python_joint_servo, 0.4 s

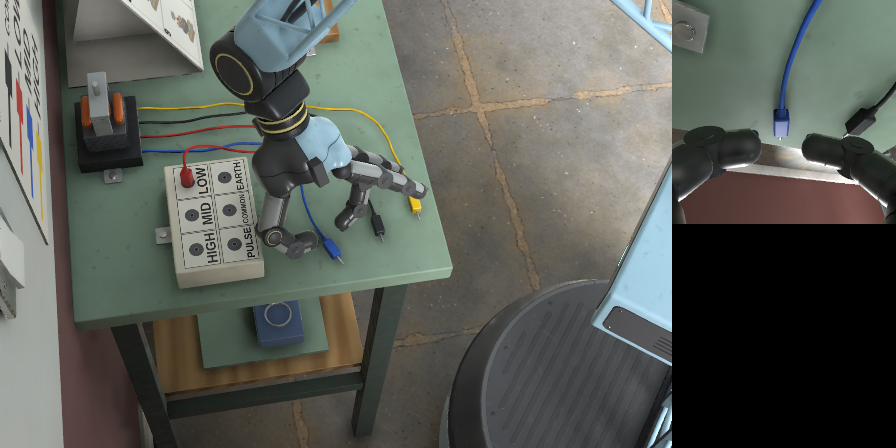R joints -30 43 -14 113 31 53 111, 506 226 31, -44 13 -89, -45 -89 9, 28, tips 0 -28 158, 30 125 157, 0 23 160, -30 124 157. Torso joints 495. Camera 234 774 1142, 21 -44 -87, -86 -50 4
arm.servo_j([-0.518, 0.748, -0.242, 1.975, 0.538, 0.928, 1.936])
arm.gripper.move(0.028)
arm.move_thumb(0.000, -0.028, 0.158)
arm.move_index(0.030, 0.125, 0.157)
arm.move_middle(0.000, 0.023, 0.160)
arm.move_ring(-0.030, 0.124, 0.157)
torso.move(0.495)

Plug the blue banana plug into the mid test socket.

arm.servo_j([-0.515, 0.775, -0.229, 1.984, 0.553, 0.893, 1.921])
arm.gripper.move(0.017)
arm.move_thumb(0.000, -0.023, 0.156)
arm.move_index(0.030, 0.120, 0.162)
arm.move_middle(0.000, 0.014, 0.156)
arm.move_ring(-0.030, 0.120, 0.161)
